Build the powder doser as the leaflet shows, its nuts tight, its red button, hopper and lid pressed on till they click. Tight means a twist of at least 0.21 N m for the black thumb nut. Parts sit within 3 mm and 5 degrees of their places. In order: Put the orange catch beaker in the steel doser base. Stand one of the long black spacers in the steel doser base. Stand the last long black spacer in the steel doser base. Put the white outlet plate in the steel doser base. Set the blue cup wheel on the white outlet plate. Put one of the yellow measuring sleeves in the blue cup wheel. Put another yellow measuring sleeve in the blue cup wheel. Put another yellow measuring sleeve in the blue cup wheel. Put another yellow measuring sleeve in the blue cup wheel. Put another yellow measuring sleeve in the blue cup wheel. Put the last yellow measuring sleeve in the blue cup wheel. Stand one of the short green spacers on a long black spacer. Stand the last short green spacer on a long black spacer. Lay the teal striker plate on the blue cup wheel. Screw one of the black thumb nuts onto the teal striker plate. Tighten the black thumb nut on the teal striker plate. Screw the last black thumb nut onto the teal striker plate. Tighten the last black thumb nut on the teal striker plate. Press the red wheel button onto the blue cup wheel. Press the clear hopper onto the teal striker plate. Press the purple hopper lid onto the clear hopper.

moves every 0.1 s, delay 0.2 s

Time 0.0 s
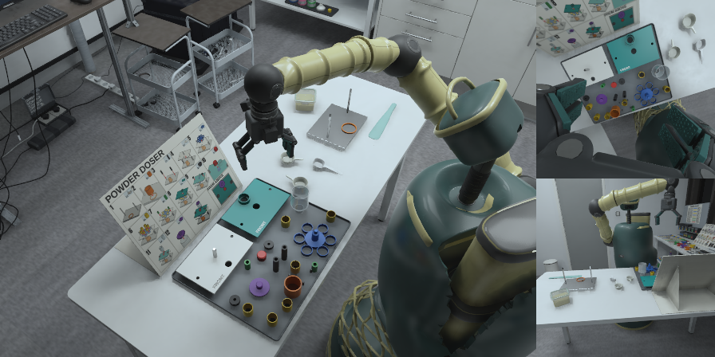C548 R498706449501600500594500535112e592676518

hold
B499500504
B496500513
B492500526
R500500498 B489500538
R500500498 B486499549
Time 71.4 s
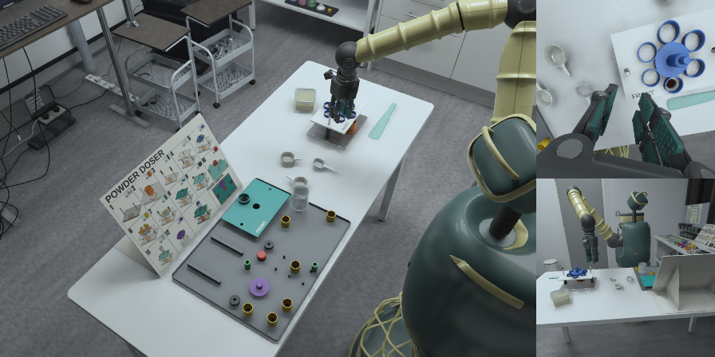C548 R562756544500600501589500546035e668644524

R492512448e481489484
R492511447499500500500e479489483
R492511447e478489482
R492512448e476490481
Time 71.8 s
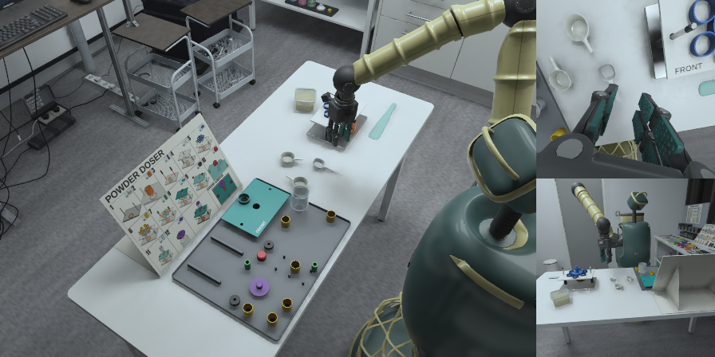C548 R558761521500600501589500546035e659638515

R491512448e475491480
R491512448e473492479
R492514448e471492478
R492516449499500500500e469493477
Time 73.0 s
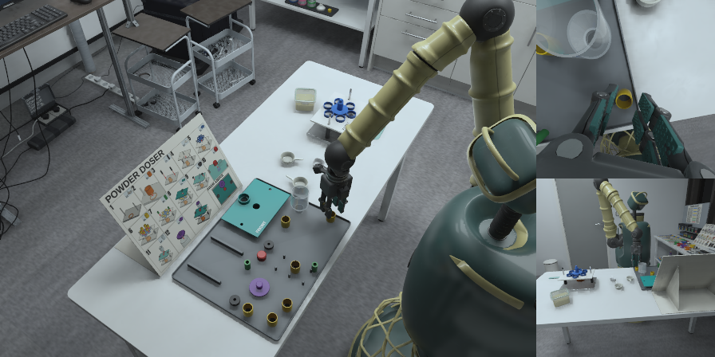C548 R549779465500600501589499546035e625631488

hold
R500508500
R501515500
R500517500
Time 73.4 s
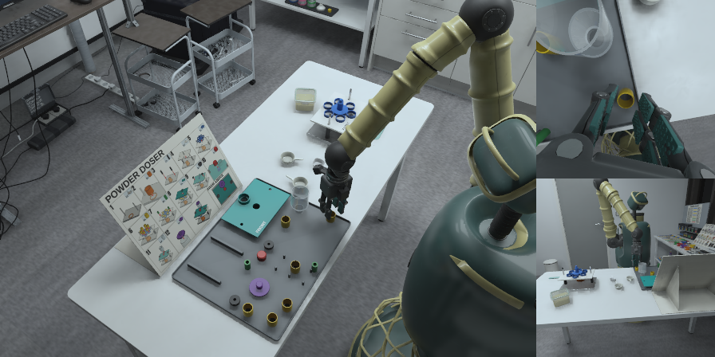C548 R549780465500600500589500546035e624631488

R500513500
R500508499
hold
hold
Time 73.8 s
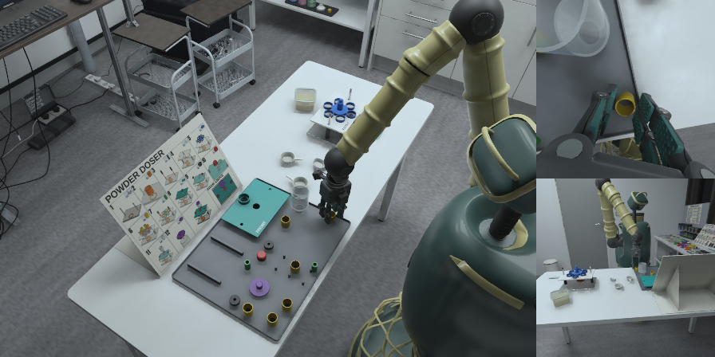C548 R550786465500600500589500546035e619632486

R500499500500500500484
hold
hold
hold
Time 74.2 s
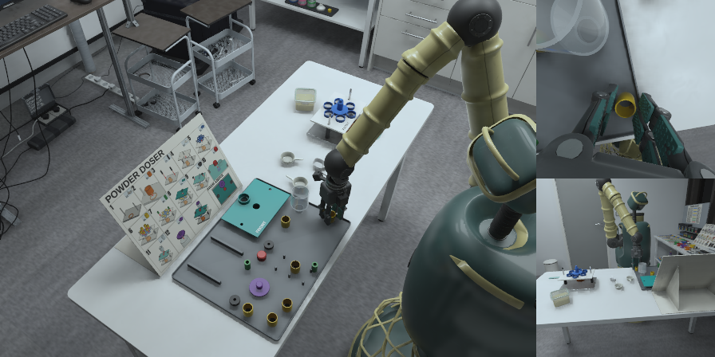C548 R550787465500600500589500546027e619632486

R500498500
R500490500
R500481502500500500490e518496508
R502475509e527496514
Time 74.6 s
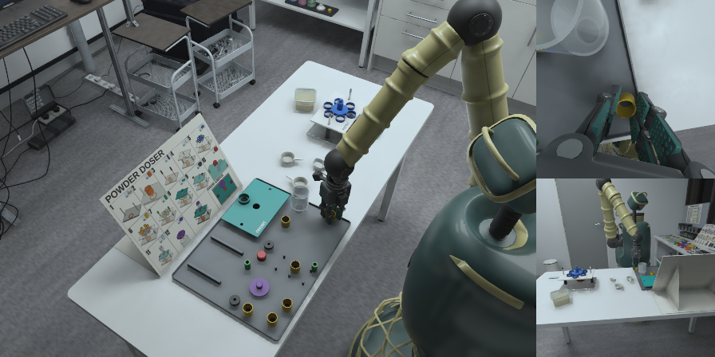C548 R550786465500600500589500546025e621632486

R503472518e533497517
R505472529e536500521
R506474539e536502524
R507478546e535504526
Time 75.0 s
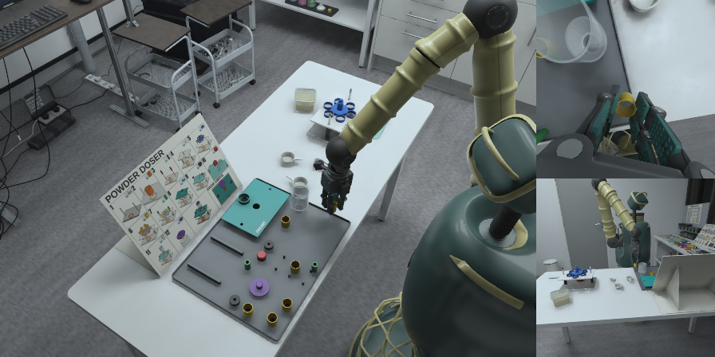C548 R551774471500600500589500546025e635631494

R508482549e533506525
R508486551e530508523
R508489553e526509522
R508491553e524510521
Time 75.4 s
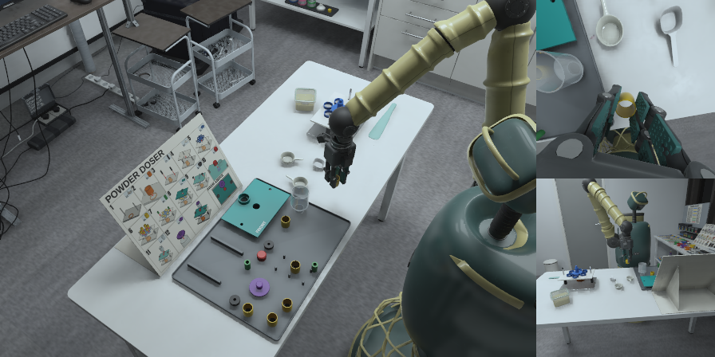C548 R554765492500600499589501546025e650634507

R508491553e522511520
R508491553e521511519
R508491553e519511518
R508492553e518512517
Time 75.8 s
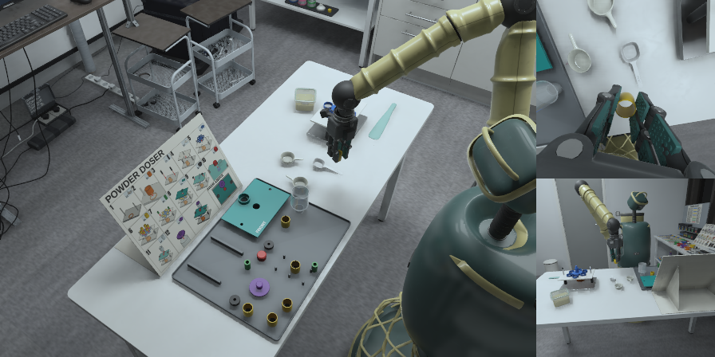C548 R558761515500600499589500546025e661639517

R508492554e516512516
R508491554e514512515
R508491553e512512515
R507494552e509512515
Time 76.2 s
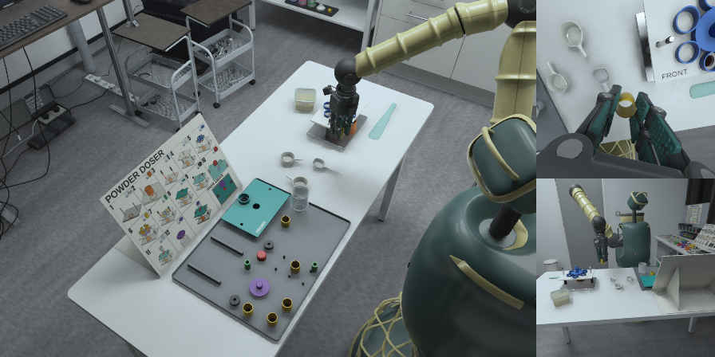C548 R562757539500600499589500546025e670646525

R507497548e506512514
R505500538e504509511
R504501526
R501501513
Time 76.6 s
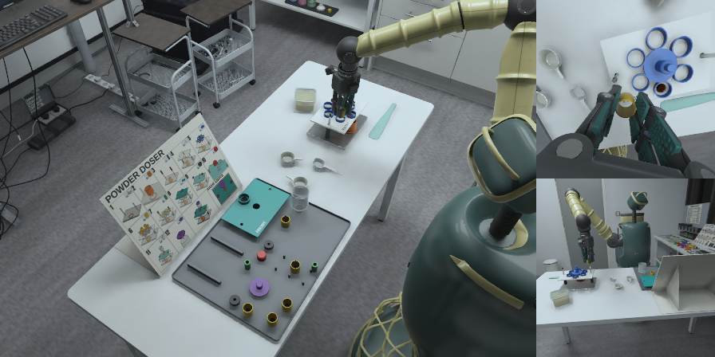C548 R565755561500600499589500546025e673651532

hold
hold
R500499499
hold
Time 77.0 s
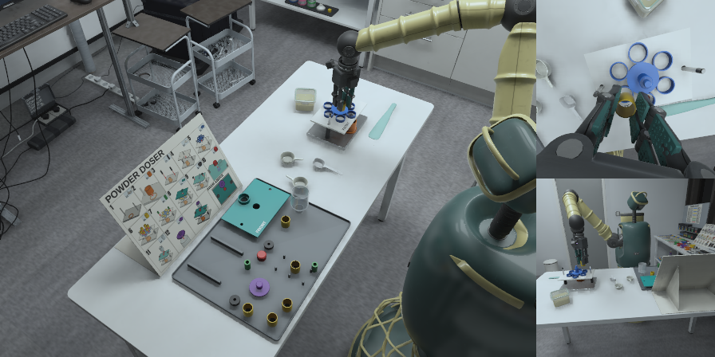C548 R566755566501600500589500546025e673652533

hold
R500508498
R501517497
R501520498
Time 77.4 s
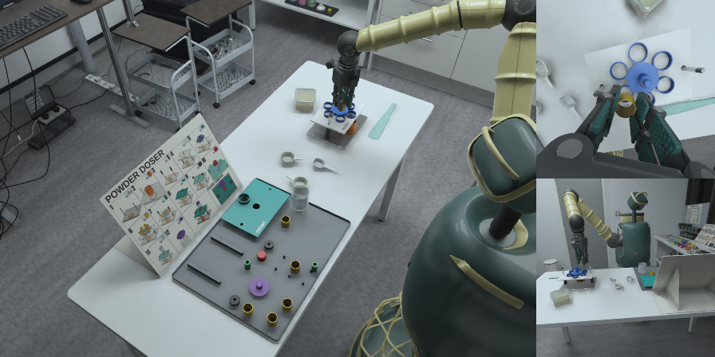C548 R566756565500600500589500546025e672652533

R501517498e498505505
R501512499e500504505
R500508500
R500508499
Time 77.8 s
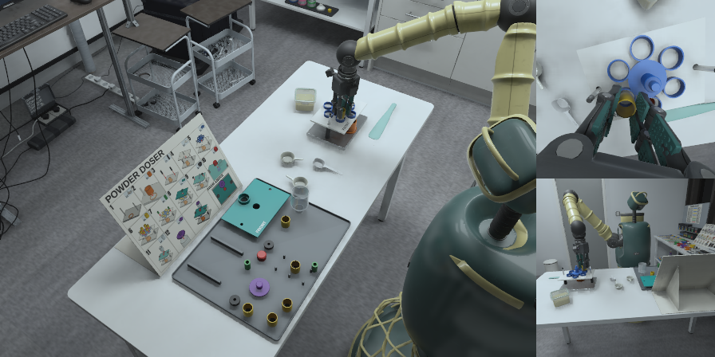C548 R567764565501600500589499546025e671654535

R500508499
R500505500
hold
hold
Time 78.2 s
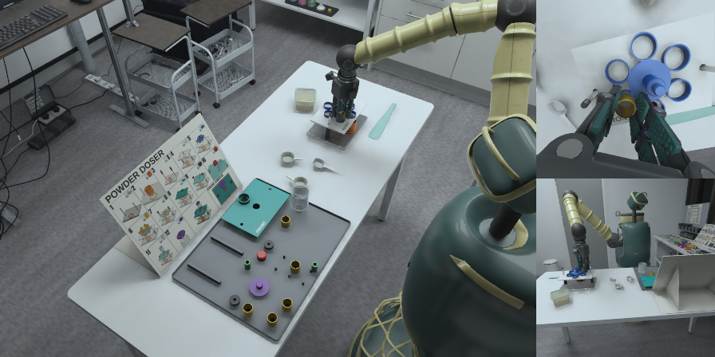C548 R567767565501600500589500546025e670654535

R500500499500500501510
R500500499500500500507
hold
hold
R500498500
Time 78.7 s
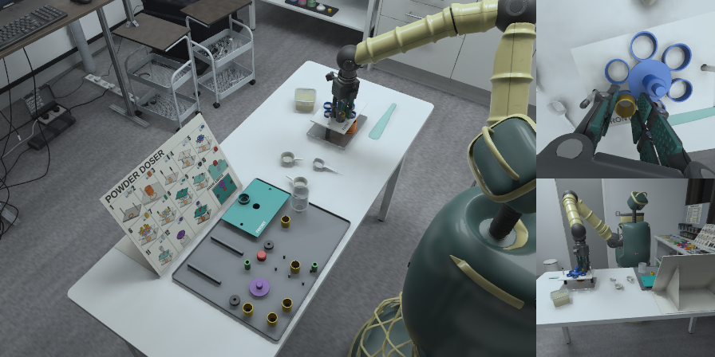C548 R567767565500600500589500546032e670654535

R500490500
R500482499
R500472498501499500500e510496494
R499467497501498500500
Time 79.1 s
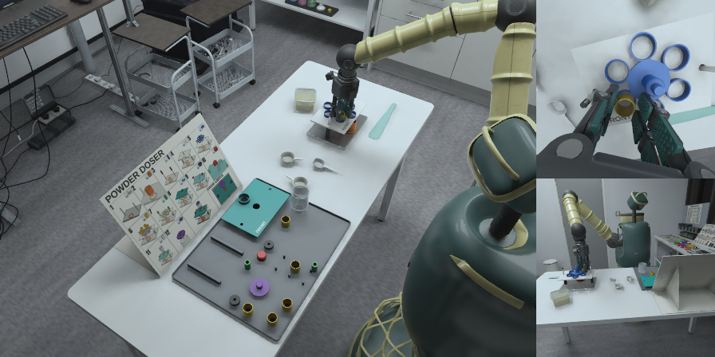C548 R567764565500600500589500546032e671653534

R495472489500498500500
R489481479500497500503
R484493471500496500500e490493493
R482503466500496500500e485494495
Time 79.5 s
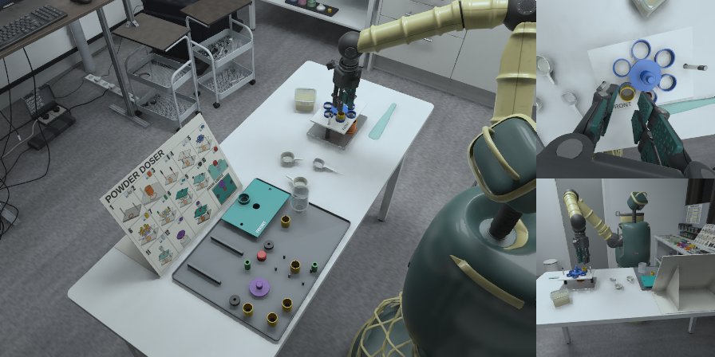C548 R565752561500600501587500549032e673649530

R480507461499496500500e480492492
R478506455499495500500e477491490
R476505453500495500500e475491490
R477505454500495500500e475492489
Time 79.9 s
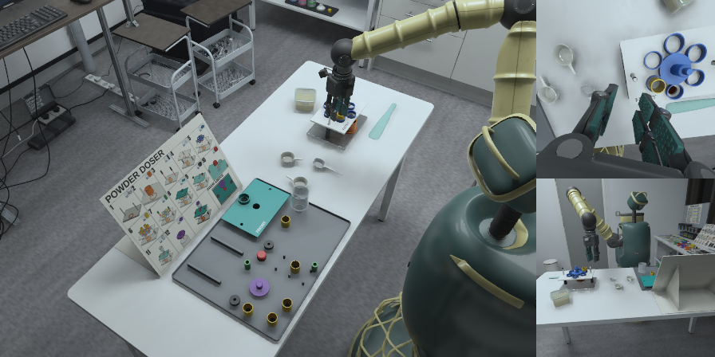C548 R557753545500600500584500554035e664646526

R477505454499495500500e474493488
R477504454499496500500e473493488
R476504454499496501500e472493487
R476505454499495501500e472494487
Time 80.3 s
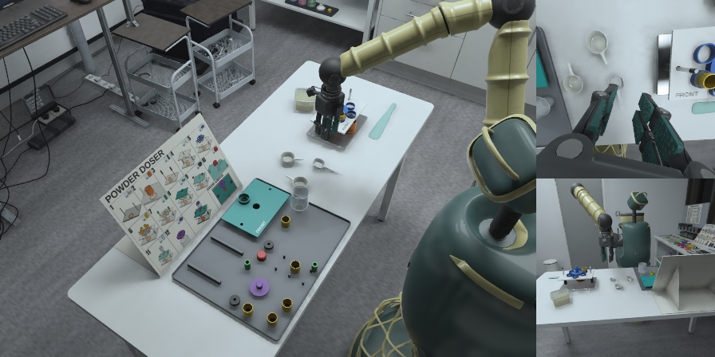C548 R546755525501600501580499560035e651642520

R477505454500495501500e471495486
R477504454500495501500e470496485
R477504454499495500500
R476505455499495500500
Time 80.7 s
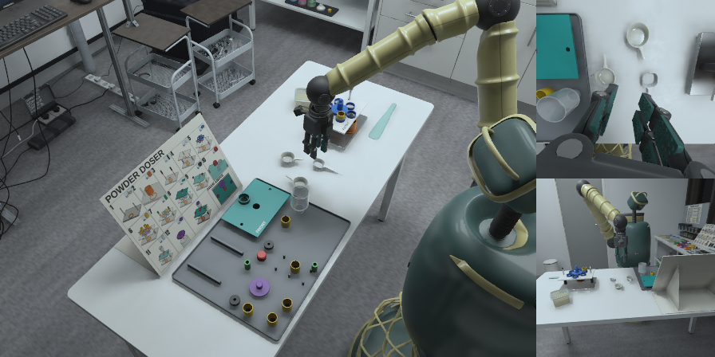C548 R536757504500600501575499566035e638639513

R476505454499495500500e469499483
R477504454499495501500e470501483
R477505455499495501500e470501481
R477506456499495501500e469502481
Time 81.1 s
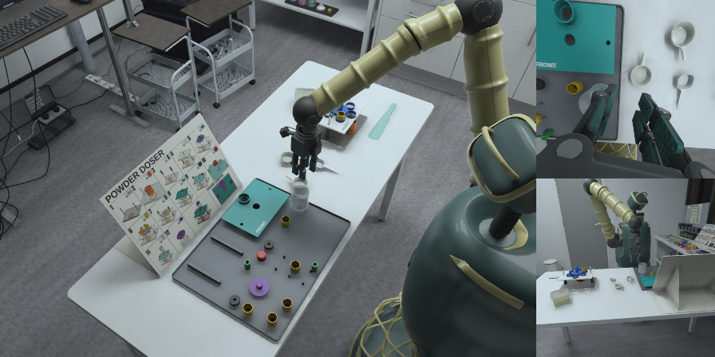C548 R525760484501600501570499572035e624638504

R479507461499496500500e472503483
R483510469499497500500e475504486
R489518479500497501500e478506491
R493525486500497501500
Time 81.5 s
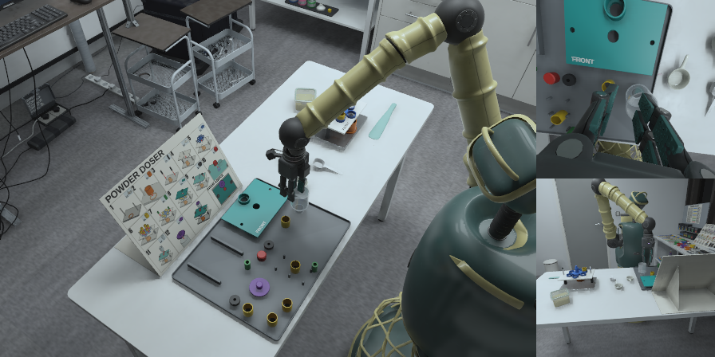C548 R516763466501600501565499576035e611639495

R495524492499498501500
R498519496499498500500
R500511498
hold
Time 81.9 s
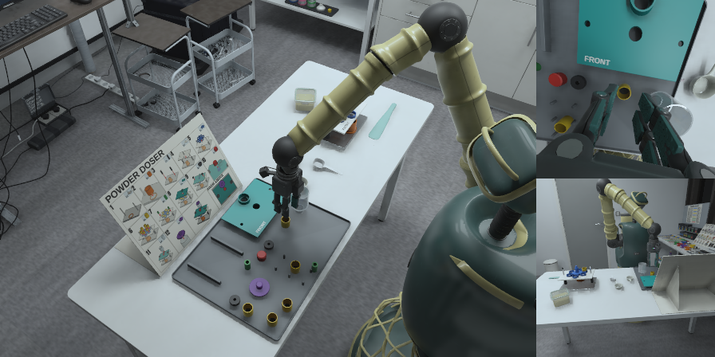C548 R513773460500600500562500579035e602642493

hold
hold
R500507500
R500515500
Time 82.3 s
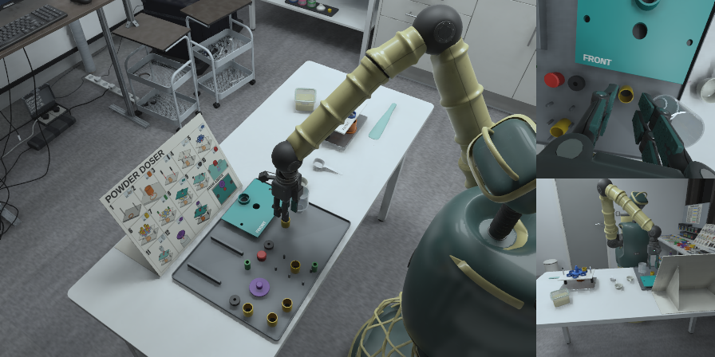C548 R513774460500600500561500579035e602642493

R500521500
R500522500e487507499
R500519501e489506500
R500514500e492504499
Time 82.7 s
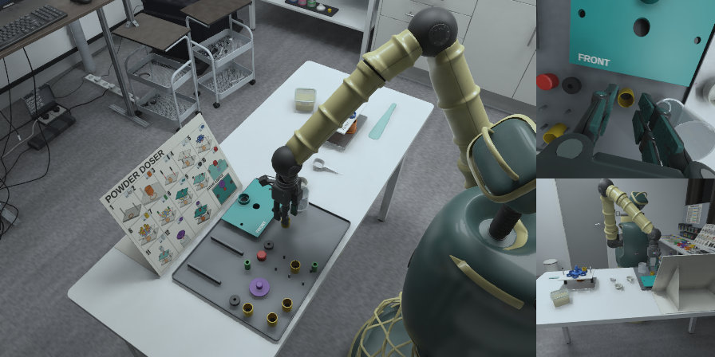C548 R513782460501600500561500579035e597645493

R501507499e496502499
Re499500500
R500500500
R500500500500500500484
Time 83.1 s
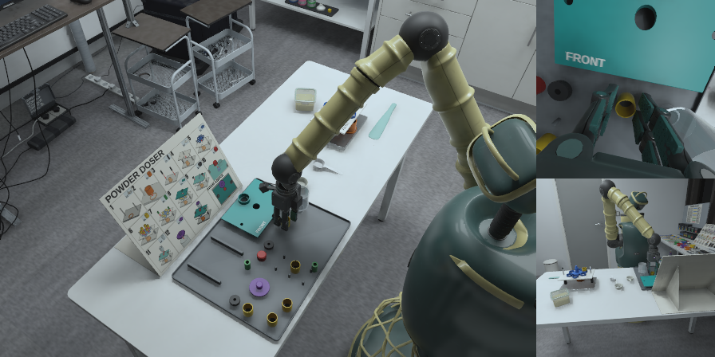C548 R513787460500600500561500579035e595646493

hold
hold
hold
R500499500
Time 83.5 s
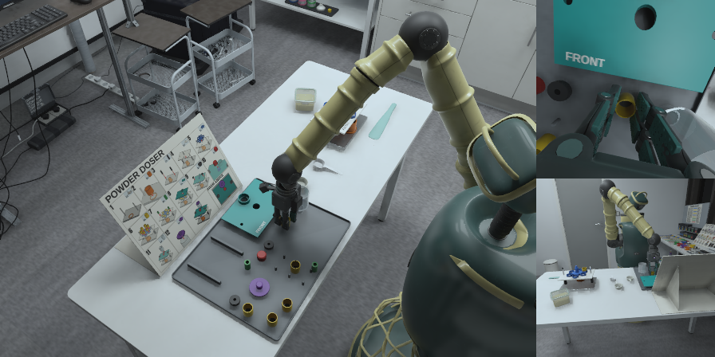C548 R513787460500600500561500579026e595646493

R500491500
R500480500500500500490
R501467502e522490505
R502457505e528489508
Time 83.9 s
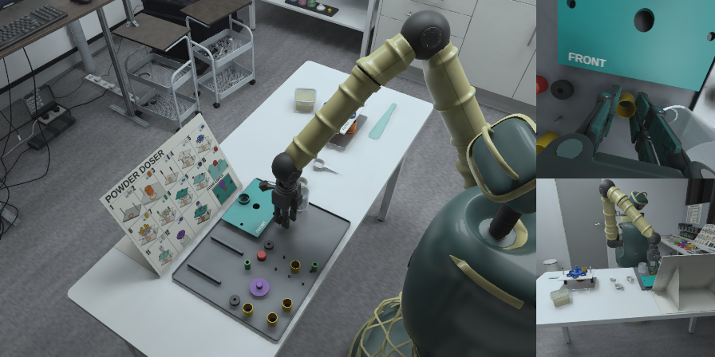C548 R513782460500600500561500579025e597644493

R504454509500500500500e530489510
R504458512e528490510
R505471515e522494510
R506483518e517498511
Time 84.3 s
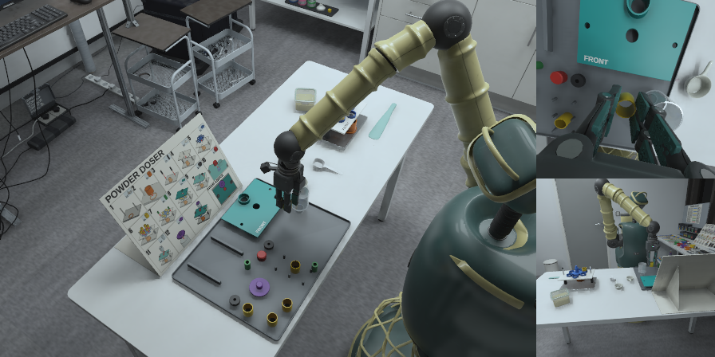C548 R514763464500600500561500579025e610639497

R509492527e518501515
R512495537e521502520
R515495544e525503525
R517495549e527504526
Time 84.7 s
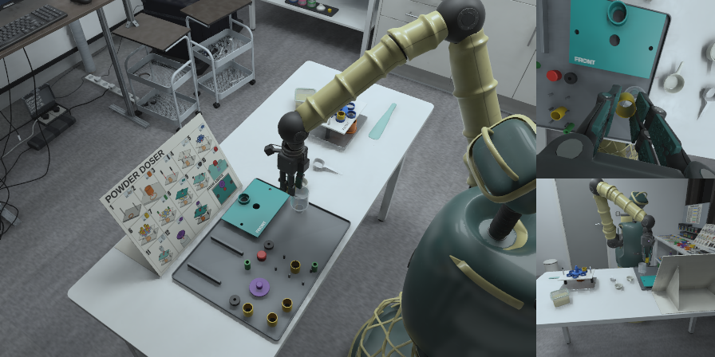C548 R518758476500600500561500579025e619640504

R518496551e528506526
R518496551e528507525
R517496551e528508523
R517495551e527509521
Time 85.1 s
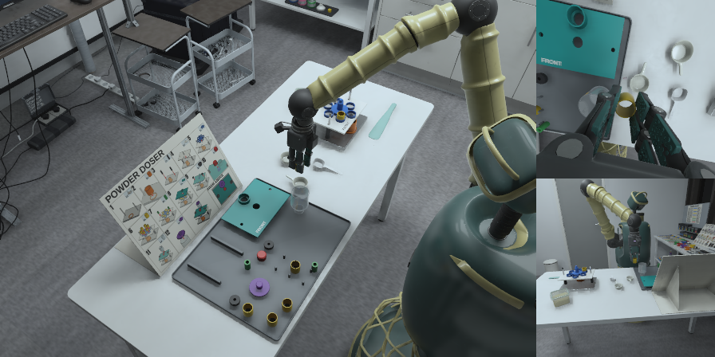C548 R526756498500600499561501579025e632642516

R518495551e527509521
R518495552e526510520
R517495552e525511519
R517495551e524512517
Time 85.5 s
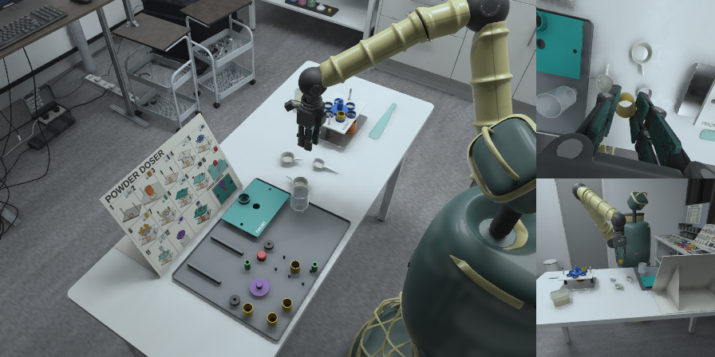C548 R534754521500600499561501579025e645647526

R517495551e523511516
R517495551e522512516
R517496552e520512515
R517498552e518513514
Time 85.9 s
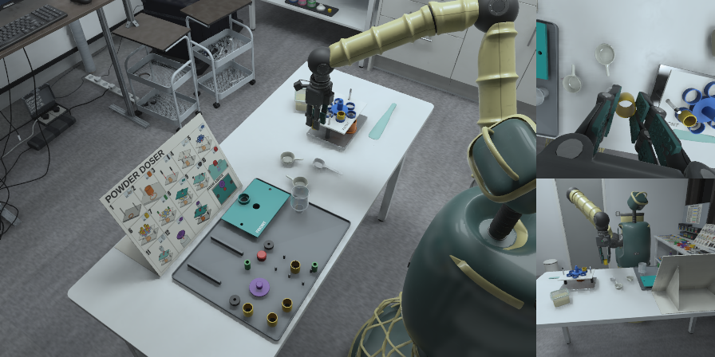C548 R542752544500600499561501579025e656653535

R517502551e515514515
R517507551e513516515
R516511549e511516515
R515512545e508515514
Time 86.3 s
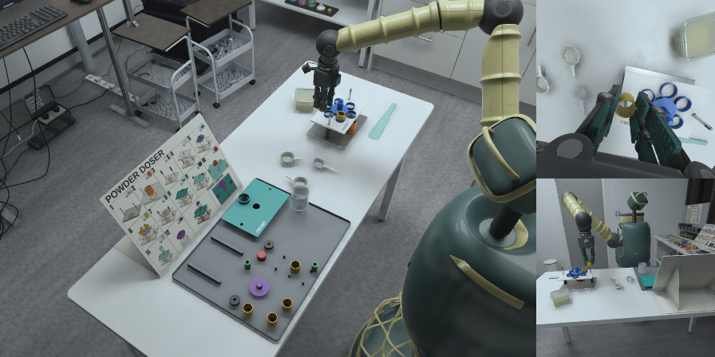C548 R550753567500600499561501579025e663660542

R511510535e506512510
R507507523
R503503511
hold
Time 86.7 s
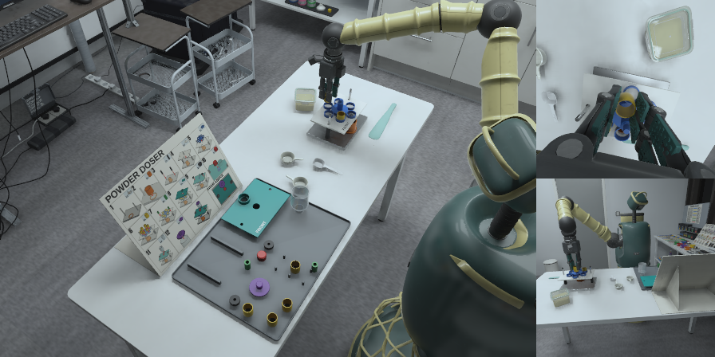C548 R556758583500600499561501579025e666666547

R500499499501500500500
hold
R500501500
R500506499
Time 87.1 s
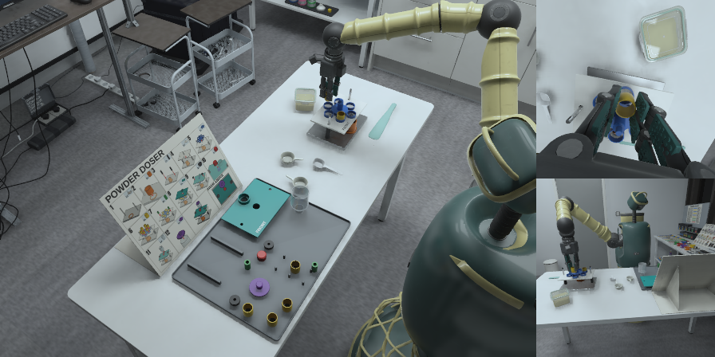C548 R556758584500600500561500579025e666666547

R501511498
R501513498
R501511499
R501509499
